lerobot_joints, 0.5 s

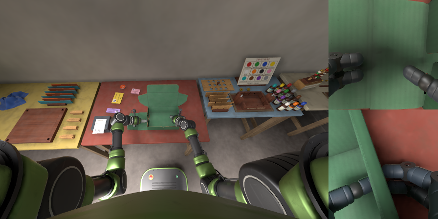R joints -11 -7 93 33 -41 85, 557 -125 16, 60 -17 -78, -26 -97 1, 3, tips 0 -12 127, 12 6 129, -12 11 129. L joints 10 -2 91 51 -82 66, 522 185 16, 38 -12 -92, -5 -99 11, 47, tips 0 33 129, 12 -32 130, -12 -32 130. Torso joints 670. Base. Camera 100 -1 881, 52 -1 -85, -2 -100 0
{"right_j1.pos": -11.4, "right_j2.pos": -7.0, "right_j3.pos": 92.6, "right_j4.pos": 33.0, "right_j5.pos": -40.9, "right_j6.pos": 85.2, "right_grip.pos": 3, "right_thumb_x.pos": 0.0, "right_thumb_y.pos": -12.1, "right_thumb_z.pos": 126.6, "right_index_x.pos": 11.5, "right_index_y.pos": 6.2, "right_index_z.pos": 129.1, "right_middle_x.pos": -11.5, "right_middle_y.pos": 10.7, "right_middle_z.pos": 129.4, "left_j1.pos": 9.7, "left_j2.pos": -2.2, "left_j3.pos": 91.3, "left_j4.pos": 50.6, "left_j5.pos": -81.8, "left_j6.pos": 66.0, "left_grip.pos": 38, "left_thumb_x.pos": 0.0, "left_thumb_y.pos": 32.9, "left_thumb_z.pos": 129.3, "left_index_x.pos": 11.5, "left_index_y.pos": -31.5, "left_index_z.pos": 130.4, "left_middle_x.pos": -11.5, "left_middle_y.pos": -31.6, "left_middle_z.pos": 130.3, "t1.pos": 670.2, "forward.pos": 0.0, "left.pos": 0.0, "turn_left.pos": 0.0}

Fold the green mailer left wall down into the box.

{"right_j1.pos": -11.3, "right_j2.pos": -7.1, "right_j3.pos": 92.2, "right_j4.pos": 33.6, "right_j5.pos": -40.4, "right_j6.pos": 84.6, "right_grip.pos": 0, "right_thumb_x.pos": 0.0, "right_thumb_y.pos": 3.8, "right_thumb_z.pos": 115.6, "right_index_x.pos": 11.5, "right_index_y.pos": -5.8, "right_index_z.pos": 121.2, "right_middle_x.pos": -11.5, "right_middle_y.pos": -2.8, "right_middle_z.pos": 122.6, "left_j1.pos": 21.1, "left_j2.pos": 2.1, "left_j3.pos": 86.1, "left_j4.pos": 51.0, "left_j5.pos": -90.1, "left_j6.pos": 58.1, "left_grip.pos": 38, "left_thumb_x.pos": 0.0, "left_thumb_y.pos": 33.3, "left_thumb_z.pos": 129.0, "left_index_x.pos": 11.5, "left_index_y.pos": -31.6, "left_index_z.pos": 130.3, "left_middle_x.pos": -11.5, "left_middle_y.pos": -31.6, "left_middle_z.pos": 130.2, "t1.pos": 670.0, "forward.pos": 0.1, "left.pos": 0.1, "turn_left.pos": 0.0}
